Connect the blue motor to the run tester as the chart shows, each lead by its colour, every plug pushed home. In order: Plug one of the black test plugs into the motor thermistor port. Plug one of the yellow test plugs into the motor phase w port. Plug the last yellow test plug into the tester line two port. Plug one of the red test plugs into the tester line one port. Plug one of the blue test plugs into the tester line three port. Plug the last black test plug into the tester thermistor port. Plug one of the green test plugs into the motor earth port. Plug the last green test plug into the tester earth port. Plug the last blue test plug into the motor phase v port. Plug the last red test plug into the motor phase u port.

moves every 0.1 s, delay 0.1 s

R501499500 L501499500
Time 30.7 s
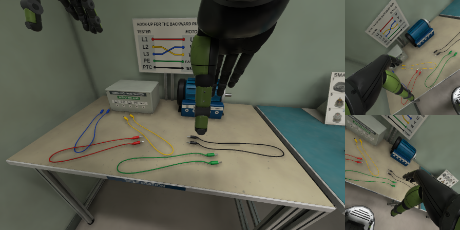C533 R513528296501600499527500596096t515488623i521606624m504606625r487607622l472604602e578506268 L453501320500600500474500404096t515512623i521394624m504394625r487393622l472396602e402498256 E515533

R501498500 L501497500
R501493499e500494500 L501493499e500494500
R501487499e500487500 L502487499e499487500
R501481499e500481500 L502481500e499481500
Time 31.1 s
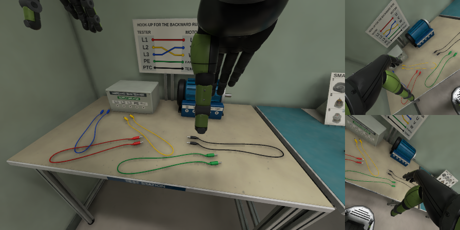C533 R513528296501600499527500596096t515488623i521606624m504606625r487607622l472604602e577506268 L453500320500600500474500404096t515512623i521394624m504394625r487393622l472396602e403498256 E515533

R502477500e500479500 L501476500e501478500
R502472500e498477498 L501472500e503476500
R501474500e499477499 L502475499e502478501
R501478499e499479500 L502478499e500479501
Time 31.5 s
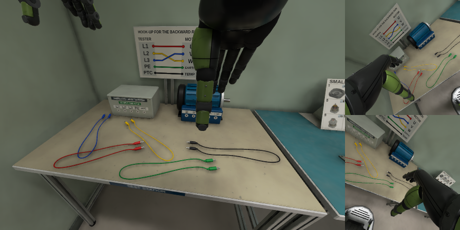C533 R513526296501600499527500596096t515488623i521606624m504606625r487607622l472604602e577506268 L453499320500600500474500404096t515512623i521394624m504394625r487393622l472396602e403499256 E515533

R501480499e500480501 L501479500e499480500
R501479500e500479500 L500479500e500479500
R501479500e500479500 L501479499e500479500
R501479499e500479500 L501478499e500479500
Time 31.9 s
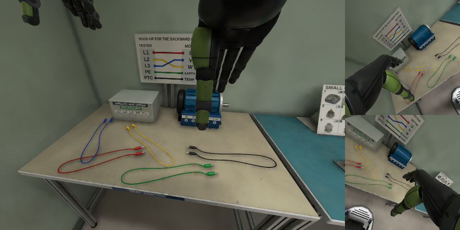C533 R513526296501600499527500596096t515488623i521606624m504606625r487607622l472604602e577506268 L453499320500600499474500404096t515512623i521394624m504394625r487393622l472396602e404498256 E515533

R501479499e500479500 L501478499e500479500
R501479499e500480500 L501479499e499480500
R501478499e500480500 L502479499e500480500
R501480499e500480501 L501480499e499481500
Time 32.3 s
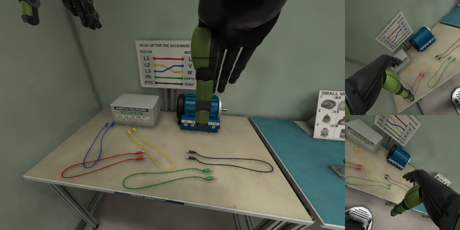C533 R513526296501600499527500596096t515488623i521606624m504606625r487607622l472604602e577506268 L453499320500600499474500404096t515512623i521394624m504394625r487393622l472396602e404498256 E515533

R501480499e500480500 L501479499e499480500
R501480499e500480500 L501479499e499480500
R501482499e501481501 L502482498e498481500
R501487499e502483502 L501487498e496484499
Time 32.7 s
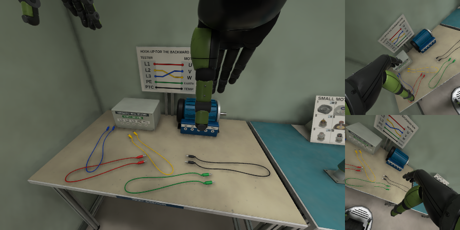C533 R513526296501600499527500596096t515488623i521606624m504606625r487607622l472604602e577506268 L453499320500600499474500404096t515512623i521394624m504394625r487393622l472396602e403498256 E515533

R501493499e501490501 L501492499e497491499
R501497498e500497500
L501499498
hold
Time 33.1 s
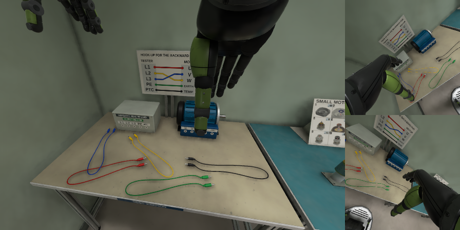C533 R513528296501600499527501596096t515488623i521606624m504606625r487607622l472604602e577506268 L453501320500600499474499404096t515512623i521394624m504394625r487393622l472396602e402498255 E515533

hold
hold
E492510
E473533
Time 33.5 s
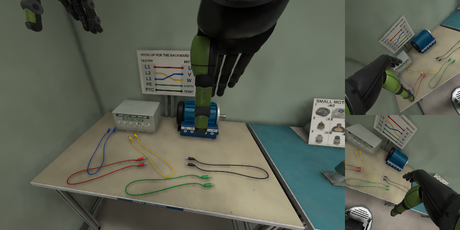C533 R512528296501600499526500596096t515488623i521606624m504606625r487607622l472604602e577505269 L453501320500600499474500403096t515512623i521394624m504394625r487393622l472396602e402498255 E515533

E452559
E441572
E449563
hold
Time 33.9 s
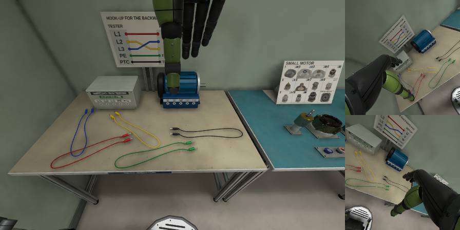C546 R499523298501600499508500600096t515488623i521606624m504606625r487607622l472604602e568500283 L437496311500600500493500400096t515512623i521394624m504394625r487393622l472396602e399493238 E504546

hold
hold
hold
hold
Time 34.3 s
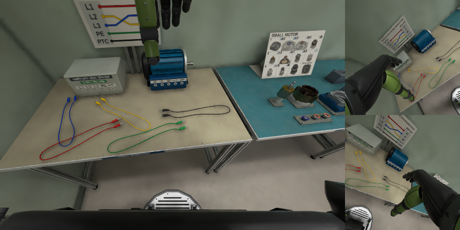C552 R494521299501600500500500600096t515488623i521606624m504606625r487607622l472604602e564498289 L431494306500600500500500400096t515512623i521394624m504394625r487393622l472396602e399491231 E500552

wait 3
Ri501500500r500494501l500499500
Ri502500500m501500500r500467498l502482507
Rm502500500r502438474l505451500
Rr502444453l507437475
Ri501500500r503467451l505454453
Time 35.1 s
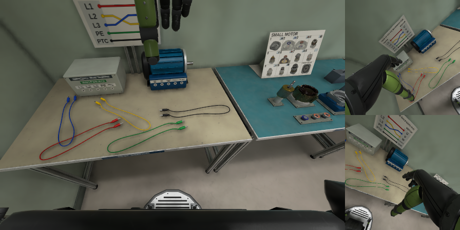C552 R494521299501600500500500600096t515488623i523605624m505606625r487572619l473584609e564498289 L431494306500600500500500400096t515512623i521394624m504394625r487393622l472396602e399491231 E500552

Rr502492471l503482460
Rl500499479
Rl501500496
Rr500501496l501501496 B502502501
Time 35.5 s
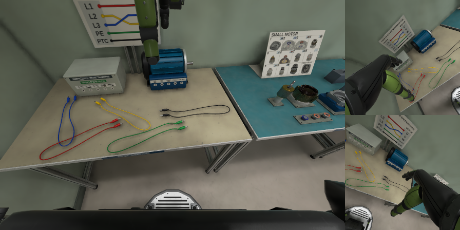C552 R494521299501600500500500600096t515488623i524605624m506606625r490539570l478538563e564498289 L431494306500600500500500400096t515512623i521394624m504394625r487393622l472396602e399491231 E500552

B507507506
Rr500500498l500500499 B515516513
Rr500500499l500500499 B523525520
B530533526
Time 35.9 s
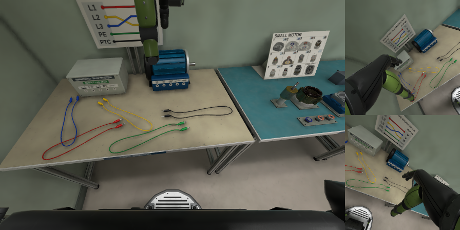C552 R494521299500600500500500600096t515488623i524605624m506606625r490540567l479539560e559498293 L430493306500600500500500400096t515512623i521394624m504394625r487393622l472396602e395491233 E500552

Rl500501500 B536539531
B540544535
B543547537
B544547538
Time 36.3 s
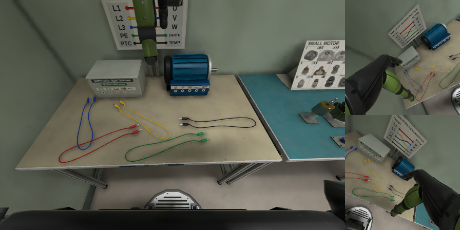C552 R494521299501600499500501600096t515488623i524605624m506606625r490540566l479539560e563498289 L430494307500600500500500400096t515512623i521394624m504394625r487393622l472396602e398491231 E500552

B543547537
B540545536
B536540532
B532534527
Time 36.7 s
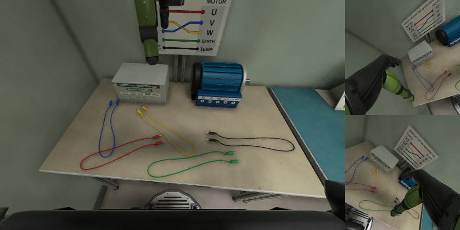C552 R494521298501600499500501600096t515488623i524605624m506606625r490540566l479539560e564498288 L430494306500600499500499400096t515512623i521394624m504394625r487393622l472396602e399491230 E500552

B526527522
B518519516
B509510508
hold
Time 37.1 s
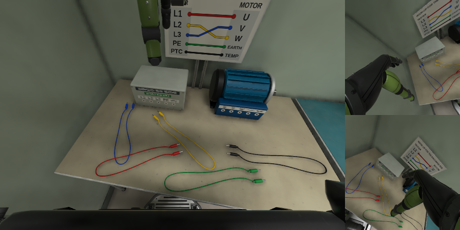C552 R495521298501600499500501600096t515488623i524605624m506606625r490540566l479539560e566498288 L431494306501600499500499400096t515512623i521394624m504394625r487393622l472396602e400491229 E500552

hold
hold
hold
hold
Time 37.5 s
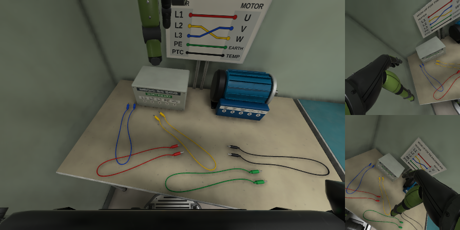C552 R495520298500600500500500600096t515488623i524605624m506606625r490540566l479539560e564498290 L431493306500600500500500400096t515512623i521394624m504394625r487393622l472396602e398491231 E500552

hold
hold
hold
hold
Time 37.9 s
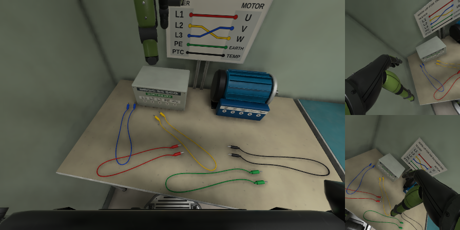C552 R494521299501600499500501600096t515488623i524605624m506606625r490540566l479539560e564498289 L430494306501600499500499400096t515512623i521394624m504394625r487393622l472396602e399491230 E500552

hold
R506507509t500511501i500485501m500488500e510500498 L501499499
R512516520500501500500e522500495
R520525527500502501500t500513501i500487500m500488500e531502494
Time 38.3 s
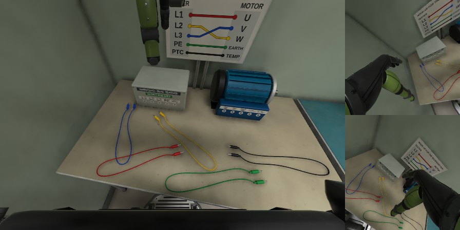C552 R495522300501600500500500600096t515490624i524602625m506604625r490540566l479539560e566498289 L431494306500600500500500400096t515512623i521394624m504394625r487393622l472396602e399491231 E500552

R526531529t500512500i500490500m500488500e533511500
R529535528501502501500t500513500i500488500m500488500
R530537525501502501500t500512500i500488500m500488500
R530538521501502501500t500511500i500489500m500488500
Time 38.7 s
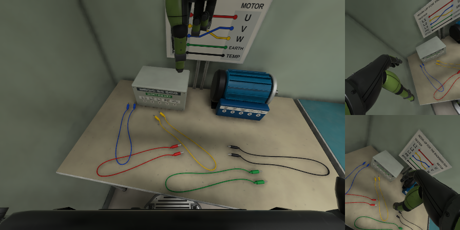C552 R505535313500600500503500600064t515507624i524584626m506587625r490540566l479539560e579503289 L431494307500600500500500400096t515512623i521394624m504394625r487393622l472396602e398491231 E500552

R530539518t500511500i500488500m500488500
R531539516501502501500t500510500i500488500m500488500
R531540514501502501500t500509500i500494500m501489500
R532541512501502501500t500509500i500495500m501495500e531527494
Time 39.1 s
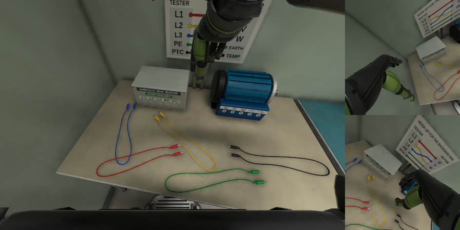C552 R517553321499600501505499600036t515520624i524569626m506572625r490540566l479539560e593516291 L430494306501600500500500400096t515512623i521394624m504394625r487393622l472396602e398491230 E500552

R532541510501502500500t500503500i500498500m500496500
R532541508501502500500t500504500
R532542507500502501500t500502499i500498499m500497499r500500499l500500499
R533542505500502501500t501508498i500496499m500495498r500500498l500500498
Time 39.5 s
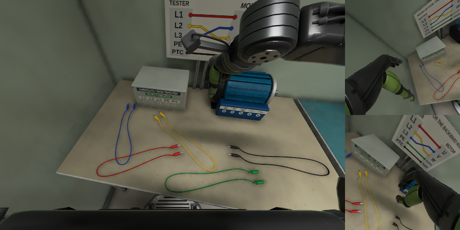C552 R531572326498600502508498600024t515526625i524565626m506566626r490540566l479539560e606529288 L430494306500600500500500400096t515512623i521394624m504394625r487393622l472396602e398491231 E500552

R533542503501502500500t500501500i500501500m500499500r499500500l500499500
R532542501501502500500i500501501m500501501e525525477
R532542500501502501500r500500501l500500501
R532542498501502501500
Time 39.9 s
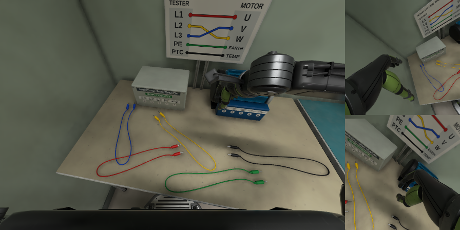C552 R547593328497600502511498599020t515529624i524564626m506564625r490540566l478539560e620544277 L430494306500600500500500400096t515512623i521394624m504394625r487393622l472396602e398491230 E500552

R532542495501502501500
R532541493
R531541491501502500500
R531541488501502500500
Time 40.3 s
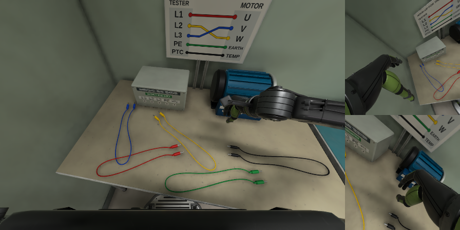C552 R559609327496600503513498599021t515529624i524564626m506564626r490540566l478539560e627552267 L430494306500600500500500400096t515512623i521394624m504394625r487393622l472396602e398491231 E500552

R530540484501502501500
R529539480501502501500
R528537477501502501500
R522529478500502500500
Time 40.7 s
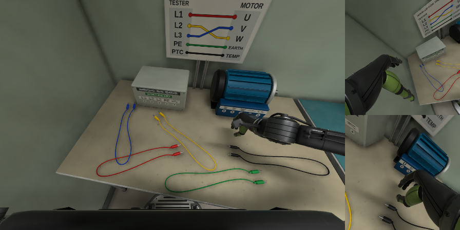C552 R574630319495600504516497599021t515529624i524564626m506564626r490540566l478539560e632559248 L430494306500600500500500400096t515512623i521394624m504394625r487393622l472396602e398491231 E500552

R515520481500502500500
R508511487
R504505493
hold
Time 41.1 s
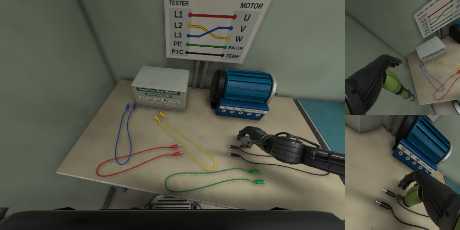C552 R580638312494600505518496598021t515529624i524564626m506564626r490540566l478539560e633559242 L430493306500600500500500400096t515512623i521394624m504394625r487393622l472396602e398491231 E500552

hold
hold
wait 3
R499498500
hold
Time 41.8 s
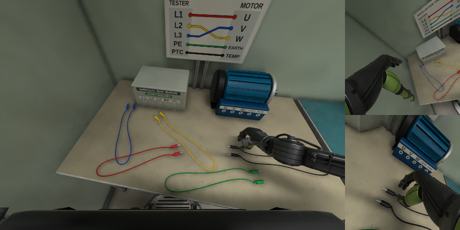C552 R580638312495600504518497598021t515529624i524564626m506564626r490540566l478539560e633559242 L430494306500600500500500400096t515512623i521394624m504394625r487393622l472396602e398491231 E500552

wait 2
R499500499
R497502500
R496504500
R496504500
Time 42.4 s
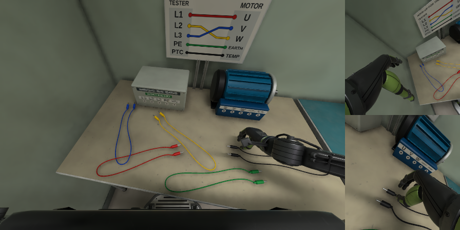C552 R579638312495600505518496598021t515529624i524564626m506564626r490540566l478539560e633559243 L430493306500600500500500400096t515512623i521394624m504394625r487393622l472396602e398491231 E500552

R496504500
R496504500
R496504500500499500500
R496503500
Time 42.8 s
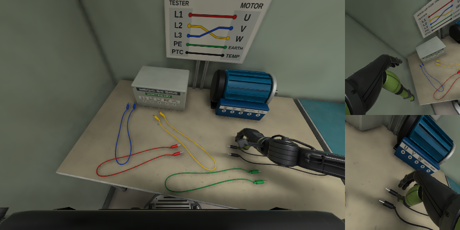C552 R578640312495600504518497598021t515529624i524564626m506564626r490540566l478539560e633560245 L430494306500600500500500400096t515512623i521394624m504394625r487393622l472396602e398491231 E500552

R496503500
R497504500
R498504500
R499504500
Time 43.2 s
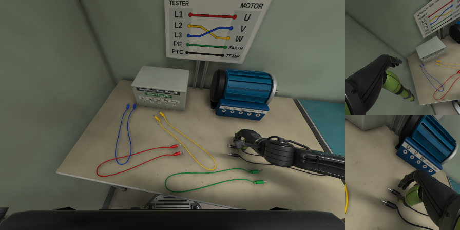C552 R576642312494600504517497598021t515529624i524564626m506564626r490540566l478539560e632561248 L430494306500600500500500400096t515512623i521394624m504394625r487393622l472396602e398491231 E500552

R499505500
R500504500
R500503500e500498504
R500502499
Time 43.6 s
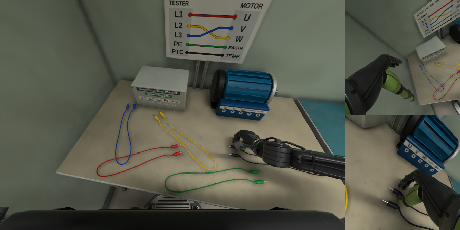C552 R576645312495600504517497598021t515529624i524564626m506564626r490540566l478539560e632561249 L430494306500600500500500400096t515512623i521394624m504394625r487393622l472396602e398491231 E500552

R499502500
R499502499
R499502499
R500502499
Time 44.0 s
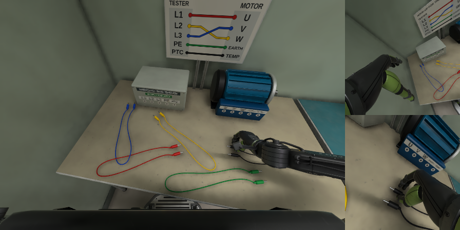C552 R576646312495600504517497598021t515529624i524564626m506564626r490540566l478539560e632561250 L430494307500600500500500400096t515512623i521394624m504394625r487393622l472396602e398491231 E500552

R500502500
R499502500
R499502499
R500499499
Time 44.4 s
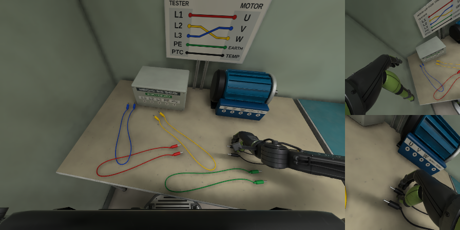C552 R576647312494600505517496598021t515529624i524564626m506564626r490540566l478539560e631562251 L430494306500600500500500400096t515512623i521394624m504394625r487393622l472396602e398491231 E500552

hold
hold
hold
hold
hold
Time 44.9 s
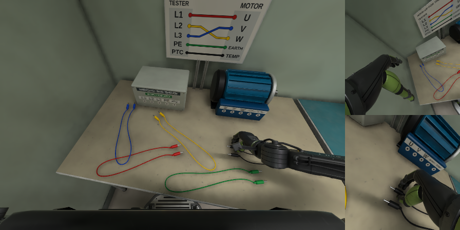C552 R576647312494600504517497598021t515529624i524564626m506564626r490540566l478539560e632562251 L430494306500600500500500400096t515512623i521394624m504394625r487393622l472396602e398491231 E500552

R499501500
R499502500500501500500
R500502500
hold
Rt501500500
hold
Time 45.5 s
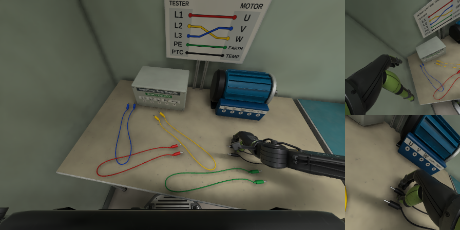C552 R576647313494600504518497598021t514529624i524564626m506564626r490540566l478539560e632562251 L430494306500600500500500400096t515512623i521394624m504394625r487393622l472396602e398491231 E500552

Rt501505501i500493500m500495500
R501501499
R501500499t501505500i500493499m500494500
Rt500508499i500493499m500494499
Rt500509499i500493500m500494500
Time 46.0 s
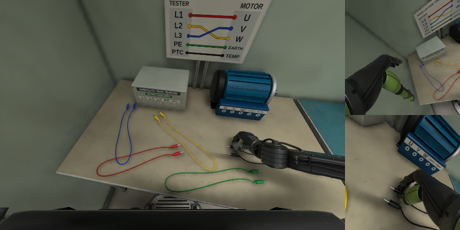C552 R576647312494600504518497598012t515531625i524558626m506559626r490540566l478539560e632562251 L430494306500600500500500400096t515512623i521394624m504394625r487393622l472396602e398491231 E500552

Rt500504499i500499500m500499500
Rt501510497i499497498m500497498r500500499l501500499
Rt502517494i498494496m499494496r500500497l501500497
Rt502521493i498492496m499492496
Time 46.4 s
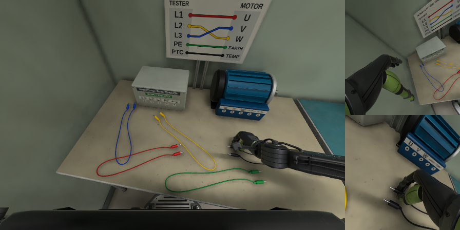C552 R576647312494600504518497598010t515532625i524556626m507557626r490540566l479539559e632562251 L430494306500600500500500400096t515512623i521394624m504394625r487393622l472396602e398491231 E500552

Rt502519493r500500497
Rt502519493i498490496m500491496r500500497l501500498
Rl501500498
Rr500500497l500500498
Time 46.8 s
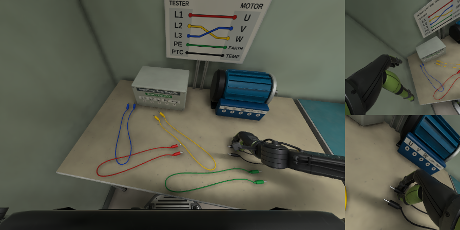C552 R576647312494600504518497598008t515534625i524556625m507557625r490540562l479539556e632562251 L430494306500600500500500400096t515512623i521394624m504394625r487393622l472396602e398491231 E500552

R500499500t502520493m499491496r500500497l500500498
R500494499t502522492i497489496l500500498
R500487499r500501497l500501498
R499477500m499490495l500501498
R501469500500501500500
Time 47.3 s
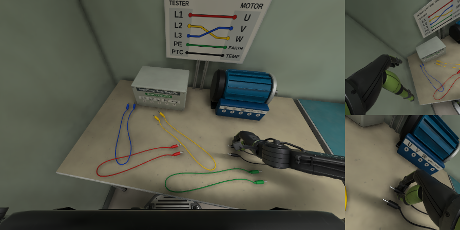C552 R576645312494600504518497598008t515534624i524556625m507557625r491540559l479540553e632561249 L430494306500600500500500400096t515512623i521394624m504394625r487393622l472396602e398491231 E500552

R505470502499510502500
R511476505499519504500r499501499l500501499
R515481509499523505500
R517483510498524505500
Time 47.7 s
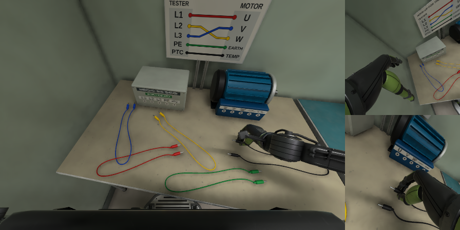C552 R579633314492600505532498595008t515534624i524556625m507557625r490541557l479541552e633559245 L430494306500600500500500400096t515512623i521394624m504394625r487393622l472396602e398491231 E500552

R519486511499524505500r500502499
R521489511500524506500
R522492511500524506500
R522494511500524505500
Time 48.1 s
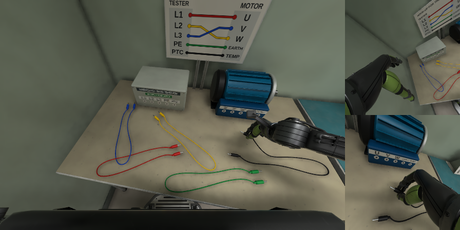C552 R587627318486599507564503577008t515534624i524556625m507557625r490543556l478541551e633558245 L430494306500600500500500400096t515512623i521394624m504394625r487393622l472396602e398491231 E500552

R522496511501524505500
R522499511502524505500
R522502511502524505500
R521504511502524504500
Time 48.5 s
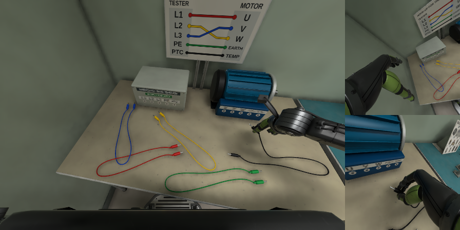C552 R597626323482597515587509549008t515534624i524556625m507557625r490543556l478541551e632558248 L430494306500600500500500400096t515512623i521394624m504394625r487393622l472396602e398491231 E500552

R520506511503524504500e498499513
R520508510504524504500e497500513
R519511509504525504500e497500514
R516514508504524503500
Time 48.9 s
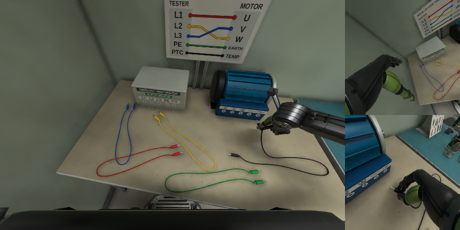C552 R606629329483595526598514515008t515534624i524556625m507557625r490543556l478541551e631558253 L430494307500600500500500400096t515512623i521394624m504394625r487393622l472396602e398491231 E500552

R512513506503520502500
R508511503503515502500
R504506502502509501500
R501502500501504500500
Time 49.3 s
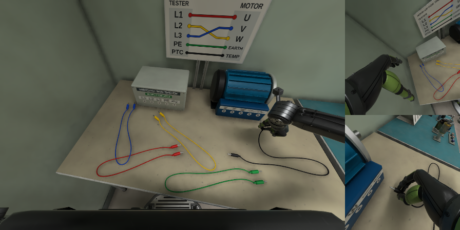C552 R612635332488593536597518486008t515534624i524556625m507557625r490543556l478541551e630559258 L430494306500600500500500400096t515512623i521394624m504394625r487393622l472396602e398491231 E500552

hold
hold
R499499499500500500500
hold
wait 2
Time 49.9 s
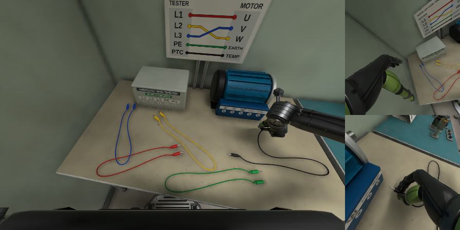C552 R613636332490592537597518482008t515534624i524556625m507557625r490543556l478541551e629559259 L430494306500600500500500400096t515512623i521394624m504394625r487393622l472396602e398491231 E500552

hold
hold
R500498498
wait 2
Rt503521493
hold
R499499501499500500500
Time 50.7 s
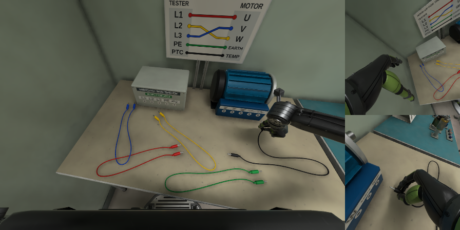C552 R613636332490592537597518482008t515534625i524556625m507557625r490543556l478541551e629559259 L430494306500600500500500400096t515512623i521394624m504394625r487393622l472396602e398491231 E500552

R501500507493499501500
R503500514486498502500
R504500518483498503500
R503500518484498503500
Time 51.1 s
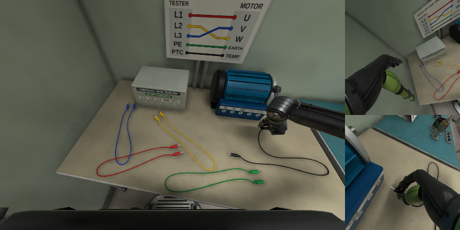C552 R614636335488596527597518482008t515534625i524556625m507557625r490543556l478541551e628559264 L430494306500600500500500400096t515512623i521394624m504394625r487393622l472396602e398491231 E500552

R502499515489498502500
R502498511494499501500
R502498507
R501499504
